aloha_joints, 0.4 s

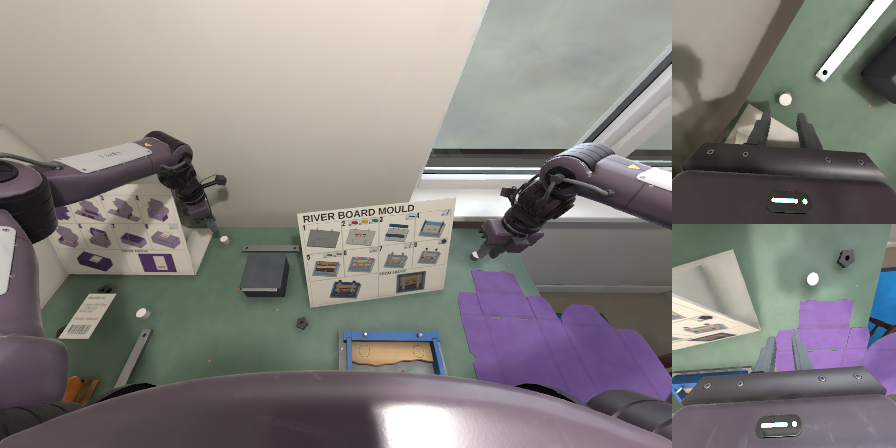R joints 113 73 -125 101 -76 4 -62, 438 -408 167, 0 0 -100, -1 -100 0, 22. L joints 95 41 -124 57 -65 19 -131, 584 406 109, 0 0 -100, -87 -50 0, 37. Torso joints 749. Base. Head 0 52. Camera 131 0 693, 61 0 -79, 0 -100 0
[1.653, 0.722, -2.168, 0.992, -1.128, 0.340, -2.291, 0.33, 1.966, 1.268, -2.174, 1.765, -1.322, 0.066, -1.090, 0.20, 0.749, 0.000, 0.000, 0.000, 0.001, 0.909]

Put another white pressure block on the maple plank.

[1.587, 0.675, -2.229, 0.943, -1.024, 0.375, -2.504, 0.33, 1.966, 1.268, -2.174, 1.764, -1.322, 0.066, -1.090, 0.20, 0.749, 0.000, 0.000, 0.000, 0.001, 0.909]
